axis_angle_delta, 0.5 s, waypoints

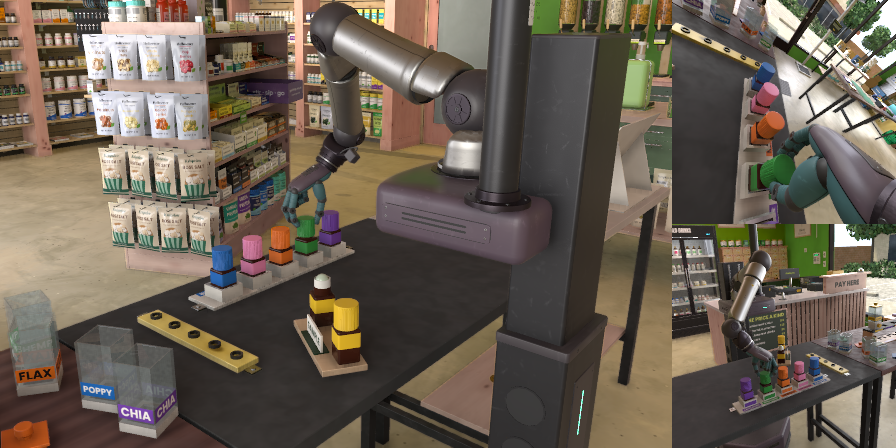R 578 -147 116, 0 0 -100, 52 86 0, 35, tips 15 22 124, 24 71 125, 6 72 125, -10 43 56, -22 42 51. Base. Camera -442 946 582, 62 -73 -30, -76 -65 0

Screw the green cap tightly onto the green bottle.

position: 0.0 0.1 -0.2; rotation: 0.00 0.00 -1.00 69.6; gripper: 2.0; thumb: 0.2 1.8 -0.4; index: -0.1 -0.8 -0.1; middle: 0.0 -1.0 -0.3; ring: 0.0 0.0 0.0; little: 0.0 0.0 0.0
base: -0.1 0.0 0.0
